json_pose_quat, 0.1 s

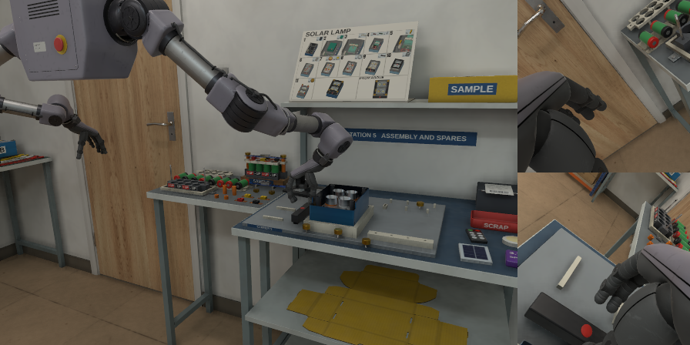R 346 -520 75, 0 1 -100, 0 100 1, 41, tips 15 18 124, 23 75 126, 5 75 126, -11 40 66, -27 38 59. L 275 361 179, 0 0 -100, -100 0 0, 96, tips 15 12 123, 26 -105 124, 5 -106 125, -16 -106 122, -40 -102 103. Base. Camera -752 -979 451, 85 47 -23, 48 -88 -3
{"right": {"position": [0.346, -0.520, 0.075], "rotation": [0.001, 0.002, 1.000, 0.005], "gripper": 0.041, "thumb": [0.015, 0.018, 0.124], "index": [0.023, 0.075, 0.126], "middle": [0.005, 0.075, 0.126], "ring": [-0.011, 0.040, 0.066], "little": [-0.027, 0.038, 0.059]}, "left": {"position": [0.275, 0.361, 0.179], "rotation": [0.001, -0.707, 0.707, 0.000], "gripper": 0.096, "thumb": [0.015, 0.012, 0.123], "index": [0.026, -0.105, 0.124], "middle": [0.005, -0.106, 0.125], "ring": [-0.016, -0.106, 0.122], "little": [-0.040, -0.102, 0.103]}, "base": [0.000, 0.000, 0.000]}

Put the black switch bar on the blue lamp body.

{"right": {"position": [0.346, -0.522, 0.076], "rotation": [0.001, 0.002, 1.000, 0.002], "ring": [-0.011, 0.040, 0.065]}, "left": {"position": [0.275, 0.360, 0.178], "rotation": [0.000, -0.707, 0.707, 0.000]}}
